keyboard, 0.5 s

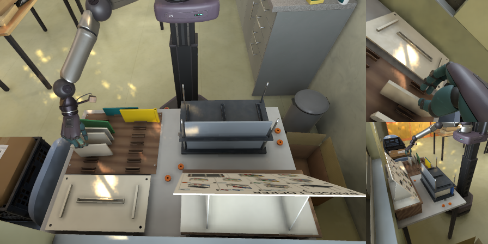R -471 774 462, 1 100 0, 3 0 -100, 14, tips 15 32 125, 23 61 126, 6 61 125, -10 41 66, -22 39 60. Base. Camera 917, -5 82 57, 100 6 0

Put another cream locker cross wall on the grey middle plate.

> f2 w1 x1
